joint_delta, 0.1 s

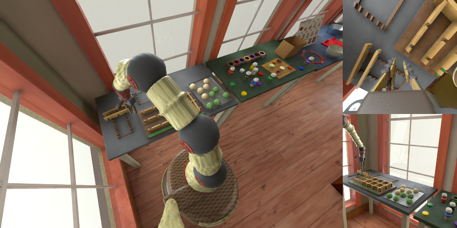R joints -22 27 29 82 0 42 72, 606 231 911, -1 -1 -100, -76 -65 1, 23. Torso joints 251. Base. Camera 40 168 1726, 46 -20 -87, -39 -92 0

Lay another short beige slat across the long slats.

R470548478442502527628500 B500500500
